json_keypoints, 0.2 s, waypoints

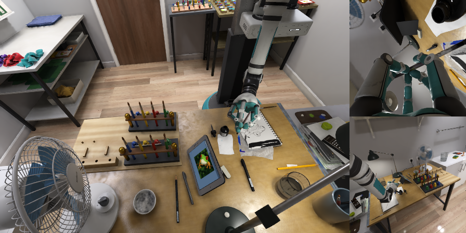R 716 -252 130, 90 -35 -28, 36 93 0, 7, tips 0 -7 131, 28 -4 148, 6 12 134, -7 12 134, -29 -6 149. Base. Camera 1112 -471 668, -65 -7 -76, -2 100 -7
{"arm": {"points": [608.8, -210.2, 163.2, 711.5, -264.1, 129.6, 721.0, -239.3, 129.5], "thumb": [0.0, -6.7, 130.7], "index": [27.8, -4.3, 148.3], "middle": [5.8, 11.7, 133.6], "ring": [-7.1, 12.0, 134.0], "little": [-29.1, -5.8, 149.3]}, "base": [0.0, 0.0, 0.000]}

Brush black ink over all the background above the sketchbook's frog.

{"arm": {"points": [605.6, -216.7, 181.7, 709.7, -268.8, 150.8, 717.0, -250.2, 150.7], "thumb": [0.0, -6.4, 130.8], "index": [25.6, 1.0, 146.8], "middle": [4.3, 5.9, 130.7], "ring": [-4.4, 6.5, 130.1], "little": [-25.9, 0.8, 147.3]}, "base": [0.0, -0.1, 0.000]}
